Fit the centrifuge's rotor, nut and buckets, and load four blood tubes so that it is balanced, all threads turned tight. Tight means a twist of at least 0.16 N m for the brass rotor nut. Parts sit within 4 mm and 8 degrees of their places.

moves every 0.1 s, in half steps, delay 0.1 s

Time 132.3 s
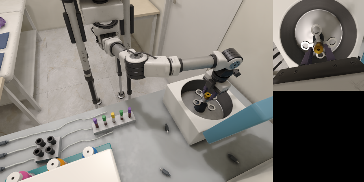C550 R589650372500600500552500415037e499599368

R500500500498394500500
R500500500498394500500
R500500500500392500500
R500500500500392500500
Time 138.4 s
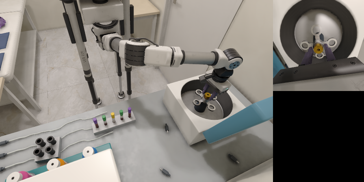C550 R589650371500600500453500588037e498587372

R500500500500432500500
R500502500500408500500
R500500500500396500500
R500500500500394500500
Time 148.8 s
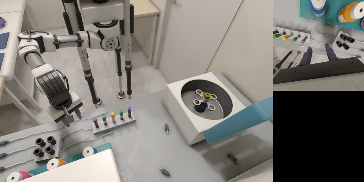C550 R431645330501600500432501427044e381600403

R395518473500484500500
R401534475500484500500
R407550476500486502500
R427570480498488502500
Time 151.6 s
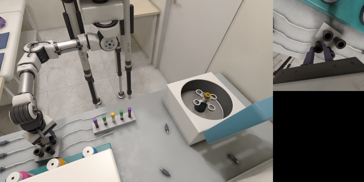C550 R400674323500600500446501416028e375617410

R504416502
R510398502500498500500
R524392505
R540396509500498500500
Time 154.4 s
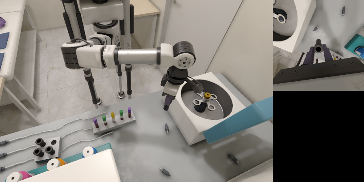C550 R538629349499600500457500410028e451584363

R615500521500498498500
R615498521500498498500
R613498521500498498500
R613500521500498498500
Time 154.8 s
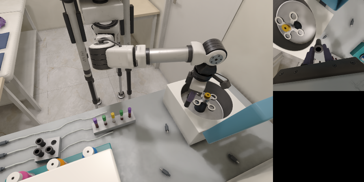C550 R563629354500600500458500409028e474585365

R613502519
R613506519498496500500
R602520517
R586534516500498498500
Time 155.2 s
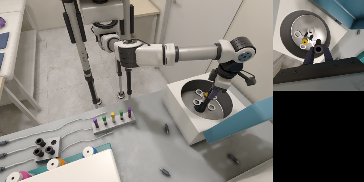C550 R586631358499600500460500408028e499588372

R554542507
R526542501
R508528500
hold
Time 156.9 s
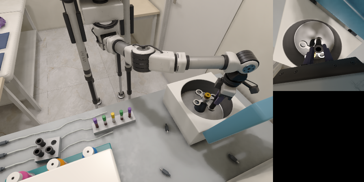C550 R594643359500600501460501408028e505595373

hold
R500516500
R500536500
R500550498
R500550498
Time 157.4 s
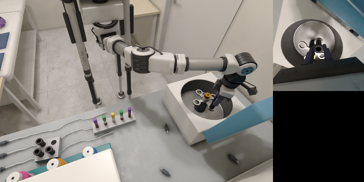C550 R594648359500600501460501408028e505598372

R500540500
R500528502500500500510
R500514500500500500509
hold
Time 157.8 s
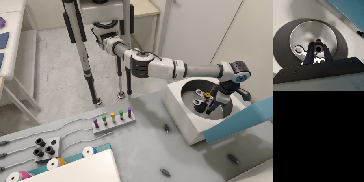C550 R594656359500600501460501408028e504600371

R500500500
hold
hold
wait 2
R500476500
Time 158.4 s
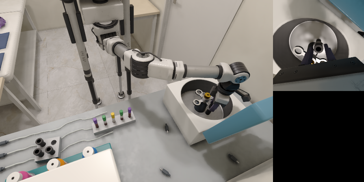C550 R594656359500600501460501408037e504601371

R498454500500500500507
R490448498
R474456495
R444470485
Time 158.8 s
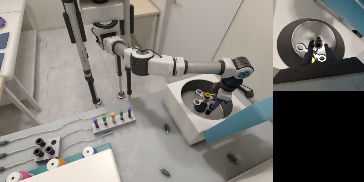C550 R592648359500600501460501408044e502596371

R415484476
R397494473
R391498473
R391500475
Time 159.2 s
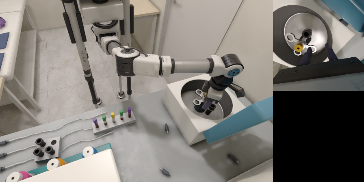C550 R577645355500600501460501408044e487593365

R391500473
R391500473
R391500473
R391502473
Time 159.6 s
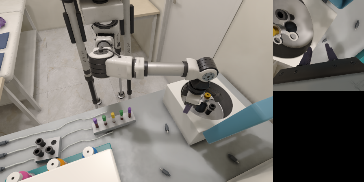C550 R551645348500600501460501408044e458591361

R391502473
R391502473500498502500
R391500473
R391500473
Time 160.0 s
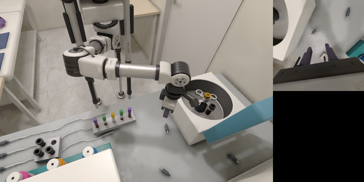C550 R528645343500600501461501408044e437591363

R391500473
R391500473
R391500473
R391500473
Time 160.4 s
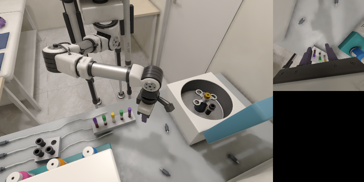C550 R504645337500600501461501408044e418592370

R393500475e425516540
R393500475
R391500473
R391500471
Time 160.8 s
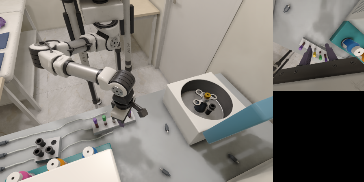C550 R481645331500600501461501408044e403595379

R391500473
R391500475
R391500473
R391500473
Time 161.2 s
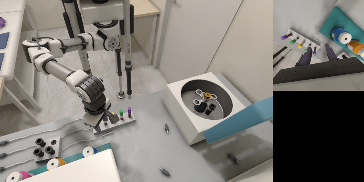C550 R461645326500600501461501408044e395597386

R391500473
R393500473498498500500
R393502473
R391510473
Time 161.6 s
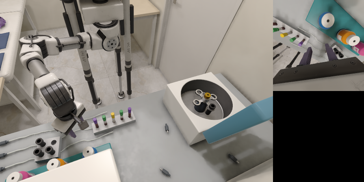C550 R435645319501600500462500408044e386600395

R393518475
R399532475
R407548476
R425568480
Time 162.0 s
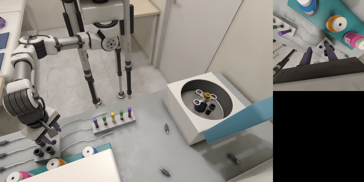C550 R413650314501600500462500408044e383604398

R448580487
R472572493
R488552496
R498528500
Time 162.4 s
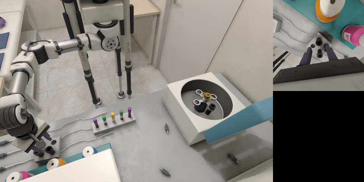C550 R403665311501600500462500408044e381611399

hold
hold
hold
R500520500
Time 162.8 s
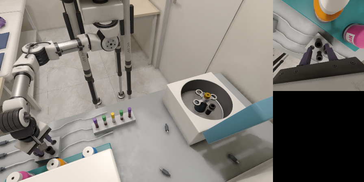C550 R403667311500600500462500408044e381612399

R500538500
R500544500
R500534500
R500520500
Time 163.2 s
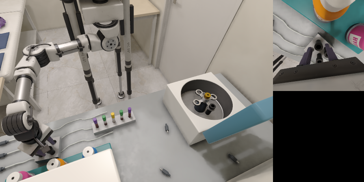C550 R403674311500600500462500408044e381615399

hold
hold
R500500500500500500474
hold
hold
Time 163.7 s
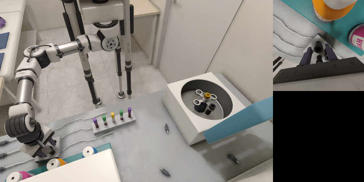C550 R403676311500600500462500408044e381616399

hold
hold
hold
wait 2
R500476500
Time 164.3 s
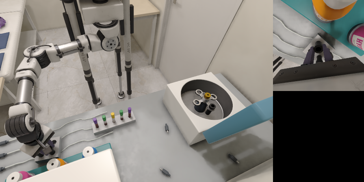C550 R403676311500600500462500408028e381616399

R502448500
R504418502
R508400502
R520394507
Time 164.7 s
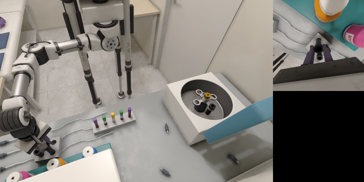C550 R403663311500600500462500408028e381611399

R536396511
R555406519e512458496
R571418522
R583434526
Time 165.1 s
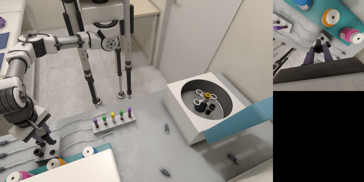C550 R414640315500600500462500408028e384599399

R593446530
R599460533
R603470533
R605480533
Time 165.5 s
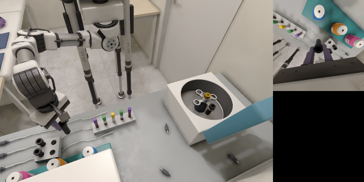C550 R435631322500600500461500408028e388592396

R607488533
R607494533
R607498533
R607500535
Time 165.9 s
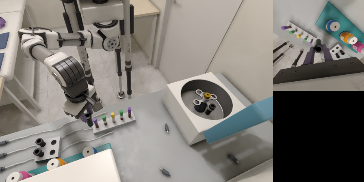C550 R458629329500600500461500408028e394588390

R607500535500502500500
R607498535
R607500533
R607500533
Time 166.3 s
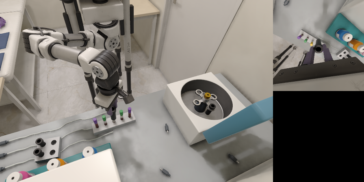C550 R481629337499600500461500408028e404584382

R607500533
R607500535
R607500535e573514450
R607500535e579522448
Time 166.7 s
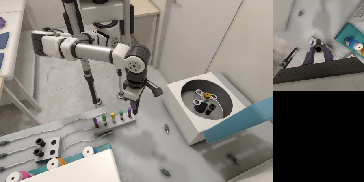C550 R504629344499600500461499408028e419583373

R607500533
R607500533
R607500535500500498500
R607500535
